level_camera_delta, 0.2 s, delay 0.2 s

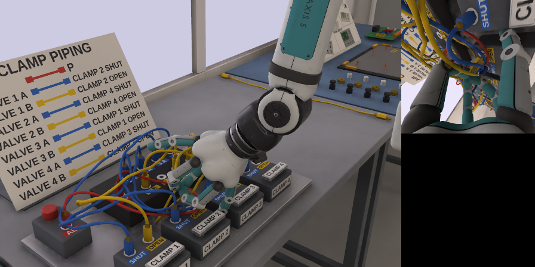R -40 457 691, -65 72 23, -34 0 -94, 1, tips 0 -8 134, 89 -29 146, 5 7 133, -7 7 134, -89 -29 145. Base. Camera 558, 0 45 89, 100 1 0

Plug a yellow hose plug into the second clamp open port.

R488501500497490492499t500506495i500500500m497495496r506495495l500500500 B500500500
